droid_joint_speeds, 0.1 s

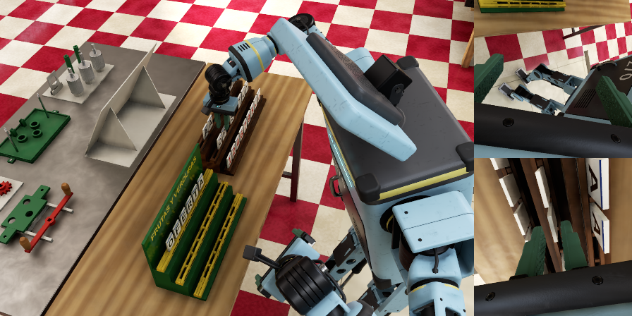R joints 81 88 -83 106 -96 75 -44, 357 -520 122, -1 -1 -100, 89 -46 0, 20. L joints 95 76 -51 129 -50 75 -170, 320 211 414, 3 -70 -71, -74 -49 46, 110. Torso joints 487. Base. Camera 448 701 1253, -7 -68 -73, -99 16 -4

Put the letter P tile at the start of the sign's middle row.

[-0.10, -0.05, -0.06, -0.08, -0.05, -0.16, -0.01, 0.82, 0.00, 0.00, 0.00, 0.00, 0.00, 0.00, 0.00, 0.00, 0.000, 0.000, 0.000, 0.00]
